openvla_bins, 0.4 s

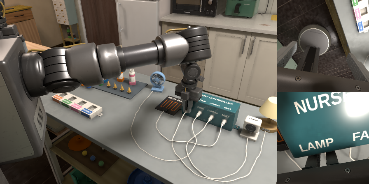R 228 82 1022, 5 86 52, 80 28 -53, 12. L -487 -124 826, 5 85 52, 96 -18 21, 110. Base. Camera 665, -5 -85 -52

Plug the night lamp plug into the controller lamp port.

127 127 127 129 128 129 56 128 128 128 128 128 128 255 128 128 128
